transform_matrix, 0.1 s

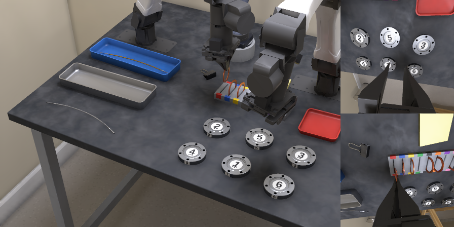R 201 58 93, 13 6 -99, -11 99 4, 1. L 380 264 124, 5 -14 -99, 15 98 -13, 34. Camera 1346 611 957, -65 -43 -63, -51 86 -5
right matrix: -0.985 -0.114 0.131 0.201 -0.108 0.993 0.057 0.058 -0.136 0.042 -0.990 0.093; gripper: 0.001
left matrix: -0.987 0.154 0.052 0.380 0.145 0.979 -0.142 0.264 -0.072 -0.133 -0.988 0.124; gripper: 0.034

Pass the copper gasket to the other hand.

right matrix: -0.971 -0.213 0.113 0.205 -0.201 0.974 0.109 0.054 -0.133 0.083 -0.988 0.102; gripper: 0.000
left matrix: -0.961 0.268 0.066 0.369 0.249 0.945 -0.211 0.251 -0.119 -0.186 -0.975 0.129
